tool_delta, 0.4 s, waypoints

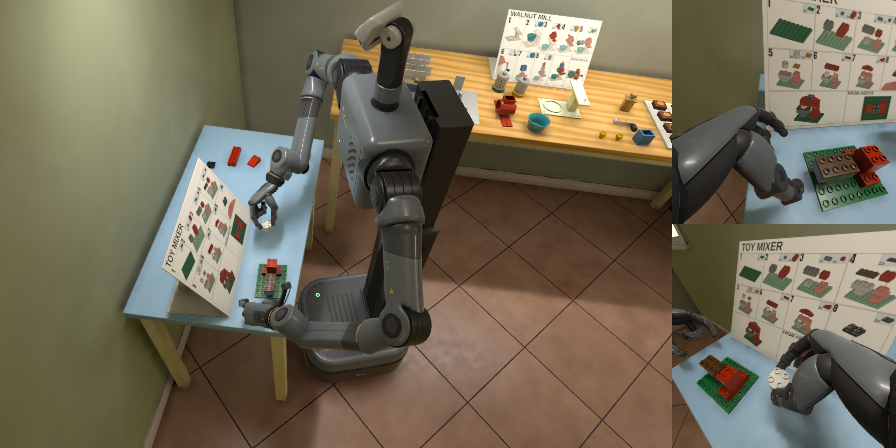R -144 1217 944, 22 79 -57, -96 10 -25, 14, tips 16 25 123, 25 66 125, 6 44 64, -13 42 57. L -137 1263 670, 4 76 64, 99 -12 8, 45, tips 17 -4 122, 27 -88 123, 6 -44 75, -13 -40 67. Base. Camera 1328, 6 79 62, 100 -7 0

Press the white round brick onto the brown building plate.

R579515560500500500487t503516496i499485495m500501499r500501499 L500500499500500500501t500500501i500500500m500500500r500500499 B500500500
